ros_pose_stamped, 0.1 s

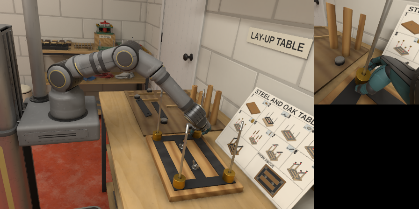R 593 -103 50, -6 49 -87, 99 14 1, 47, tips 12 10 104, 21 69 106, 5 70 105. Base. Camera 117 -916 571, 30 87 -40, 95 -29 9
pose: {position: {x: 0.5935, y: -0.1028, z: 0.0498}, orientation: {x: -0.635, y: -0.729, z: -0.172, w: 0.189}}
gripper: {position: 0.0473}
thumb: {thumb_x: 0.0123, thumb_y: 0.0096, thumb_z: 0.1044}
index: {index_x: 0.0205, index_y: 0.0692, index_z: 0.1055}
middle: {middle_x: 0.0052, middle_y: 0.0698, middle_z: 0.1050}
base: {forward: 0.0000, left: 0.0000, turn_left: 0.000}

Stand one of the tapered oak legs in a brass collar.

pose: {position: {x: 0.5959, y: -0.1145, z: 0.0739}, orientation: {x: -0.635, y: -0.729, z: -0.172, w: 0.189}}
gripper: {position: 0.0476}
thumb: {thumb_x: 0.0125, thumb_y: 0.0091, thumb_z: 0.1044}
index: {index_x: 0.0205, index_y: 0.0691, index_z: 0.1055}
middle: {middle_x: 0.0051, middle_y: 0.0695, middle_z: 0.1054}
